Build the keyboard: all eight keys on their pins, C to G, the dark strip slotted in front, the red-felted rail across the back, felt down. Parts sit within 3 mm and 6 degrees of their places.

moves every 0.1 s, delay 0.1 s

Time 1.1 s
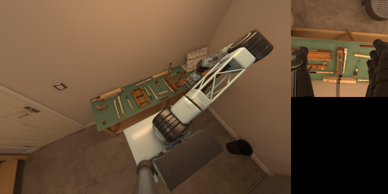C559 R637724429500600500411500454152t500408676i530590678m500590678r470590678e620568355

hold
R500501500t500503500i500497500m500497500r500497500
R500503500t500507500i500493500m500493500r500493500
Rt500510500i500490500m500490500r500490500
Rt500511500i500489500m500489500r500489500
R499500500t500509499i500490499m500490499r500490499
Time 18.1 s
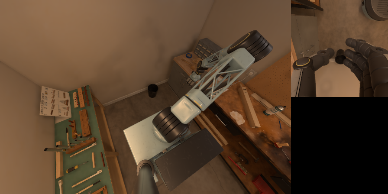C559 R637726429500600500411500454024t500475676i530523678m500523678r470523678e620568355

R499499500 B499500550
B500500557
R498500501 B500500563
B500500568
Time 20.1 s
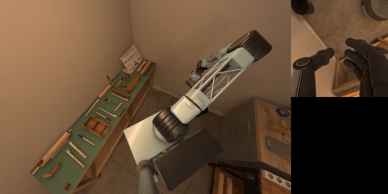C559 R637726429500600499411500454024t500475676i530523678m500523678r470523678e620568356

R501499499 B500500507
B504500507
B511500516
B519500530
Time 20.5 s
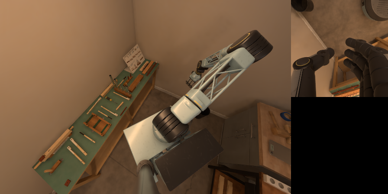C559 R637725429500600500411500454024t500475676i530523678m500523678r470523678e619568356

R496501504 B526501542
B533501552
B538502560
B542502566
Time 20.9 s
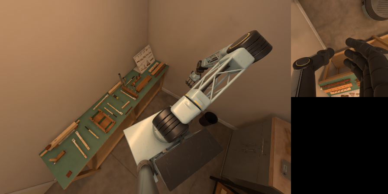C559 R637726429500600500411500454024t500475676i530523678m500523678r470523678e620568356

R498500501 B545503570
B546503571
R498499500 B544503570
B542503565
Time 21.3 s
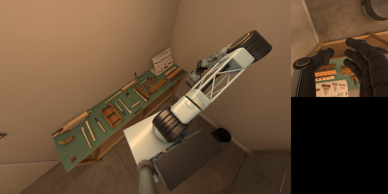C559 R637726429500600499411500454024t500475676i530523678m500523678r470523678e620568355

B538502559
B533502550
R501500499 B526501541
B519501529
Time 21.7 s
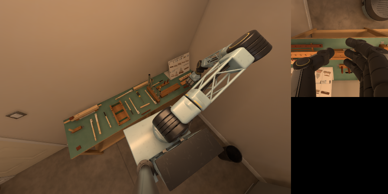C559 R637726429500600499411500454024t500475676i530523678m500523678r470523678e620568356

R502499497 B510501516
R503499497
hold
hold
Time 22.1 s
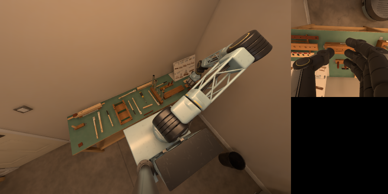C559 R637725429500600499411500454024t500475676i530523678m500523678r470523678e620568356

hold
hold
hold
hold
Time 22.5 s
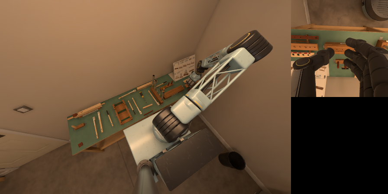C559 R637725429500600500411500454024t500475676i530523678m500523678r470523678e620568356

R499490500t500503500i500497500m500497500r500497500 B500500500
R498478500t500505500i500495500m500495500r500495500
R494463499
R488453498t500505500i500495500m500495500r500495500
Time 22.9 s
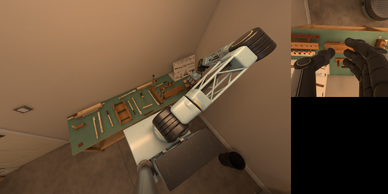C559 R636717429500600500411500454017t500479676i530519678m500519678r470519678e618562353

R480451498t500502500i500499500m500499500r500499500
R471455498t500509497i500496499m500496499r500496499
R463462498t500502500i500498500m500498500r500498500
R458468497t500505498i500497499m500497499r500497499
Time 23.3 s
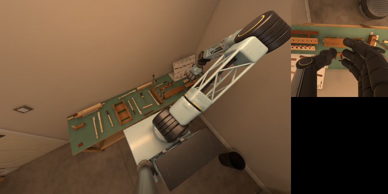C559 R625697428501600500411501454008t500484674i530516678m500516678r470516678e609546347

R452476497499501500500t500498502i500500501m500500501r500500501
R449483497500503500500t500498501
R447491496500509500500
R447496495500514499500
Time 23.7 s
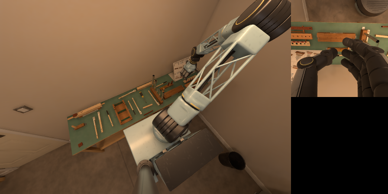C559 R603689427501600500408501460010t500483676i530516678m500516678r470516678e596535348

R446502496501517499500
R447508496501517499500
R449514496501517499500
R452518497501517499500e467500521
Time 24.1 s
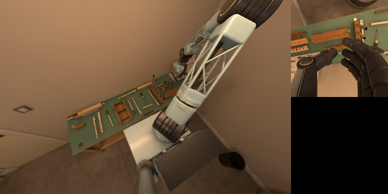C559 R581693425504600502401504484010t500482676i530516678m500516678r470516678e579530355

R455521497501516499500e472504522
R459524496501515499500
R462526496501515499500
R465529497501515499500
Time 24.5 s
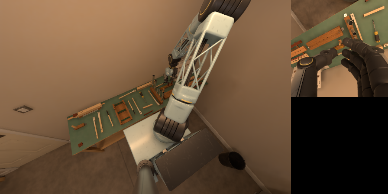C559 R562703424506600502401506508010t500482676i530516678m500516678r470516678e565533366

R467531497502515499500
R469533498502515499500
R470536498502515499500
R472539498502516499500
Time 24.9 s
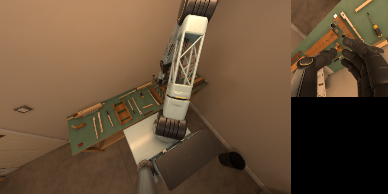C559 R549718423508600503405507531010t500482676i530516678m500516678r470516678e547541378

R474542498503516499500
R476546498503516499500
R478548498503517499500
R481550498503518499500
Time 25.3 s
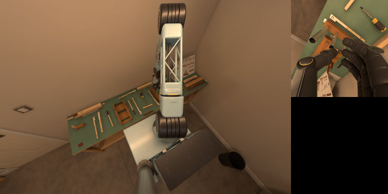C559 R539737422510599504416506554010t500482676i530516678m500516678r470516678e527556390

R483551498503517499500
R486551498503517499500
R488552499504517499500
R491553499504517499500
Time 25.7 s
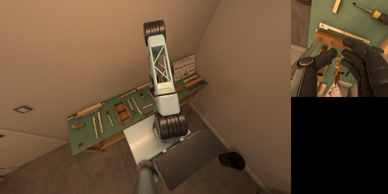C559 R532760422513599505433505574010t500482676i530516678m500516678r470516678e511578399

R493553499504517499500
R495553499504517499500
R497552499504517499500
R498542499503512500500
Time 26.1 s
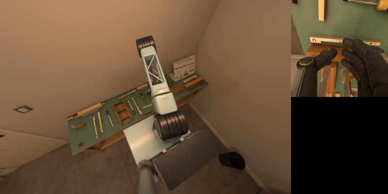C559 R530783422516598507455501589010t500482676i530516678m500516678r470516678e501601404

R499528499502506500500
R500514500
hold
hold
